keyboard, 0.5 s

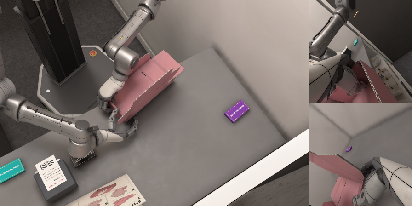R -55 1240 472, 32 23 92, 82 42 -39, 65, tips 12 10 134, 25 91 135, 6 91 135, -11 92 131. L -129 1285 540, 7 96 -27, 76 12 64, 10, tips 17 -38 133, 25 -64 134, 7 -64 134, -11 -64 130. Base. Camera 2170, 5 92 39, 100 -5 0

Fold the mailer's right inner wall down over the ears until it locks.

R> x1 L> f5 x10 thumb -1 0 0
